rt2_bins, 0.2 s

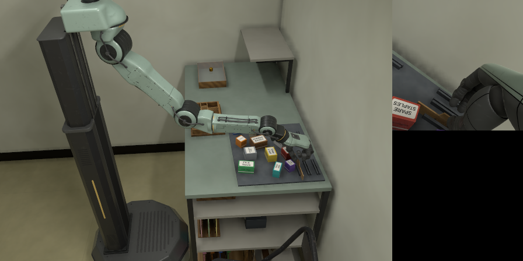R 837 -140 77, 18 0 -98, 98 -2 18, 16, tips 19 39 149, 31 73 150, 8 74 150, -14 49 80. Base. Camera 359 -1313 1178, 1 79 -61, 100 -5 -5

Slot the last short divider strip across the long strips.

0 128 129 128 128 128 128 220 128 128 128 128 128 128 128 128 128 128 128 128 128 128 128
